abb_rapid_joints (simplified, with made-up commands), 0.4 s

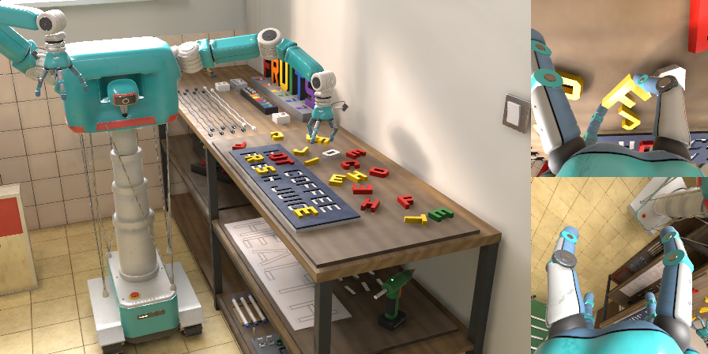R joints 141 70 -111 113 -47 82 147, 359 -217 323, 0 0 -100, 0 100 0, 126, tips 0 -73 123, 72 0 123, 0 72 123, -72 0 123. L joints 72 91 -97 65 -65 68 25, 408 674 58, 1 0 -100, 74 67 0, 55, tips 0 34 123, 99 0 106, 0 -35 123, -98 0 106. Torso joints 439. Base. Camera 2370 -269 844, -86 31 -40, 35 94 -2
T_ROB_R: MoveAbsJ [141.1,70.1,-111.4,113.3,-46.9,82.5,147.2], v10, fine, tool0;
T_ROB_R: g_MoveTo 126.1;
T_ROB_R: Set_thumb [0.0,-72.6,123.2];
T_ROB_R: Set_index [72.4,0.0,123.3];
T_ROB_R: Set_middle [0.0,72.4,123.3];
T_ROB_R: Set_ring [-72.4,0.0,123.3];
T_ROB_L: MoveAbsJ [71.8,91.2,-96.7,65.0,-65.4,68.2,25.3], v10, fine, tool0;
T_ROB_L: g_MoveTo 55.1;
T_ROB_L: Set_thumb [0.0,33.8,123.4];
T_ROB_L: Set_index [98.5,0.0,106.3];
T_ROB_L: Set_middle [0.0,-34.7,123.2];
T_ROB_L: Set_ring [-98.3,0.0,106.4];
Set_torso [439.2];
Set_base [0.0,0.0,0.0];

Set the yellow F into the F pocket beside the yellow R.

T_ROB_L: MoveAbsJ [77.4,96.8,-96.1,90.3,-74.7,67.3,62.7], v300, fine, tool0;
T_ROB_L: g_MoveTo 40.2;
T_ROB_L: Set_thumb [0.0,24.7,121.1];
T_ROB_L: Set_index [98.6,0.0,106.2];
T_ROB_L: Set_middle [0.0,-20.7,119.5];
T_ROB_L: Set_ring [-98.4,0.0,106.3];
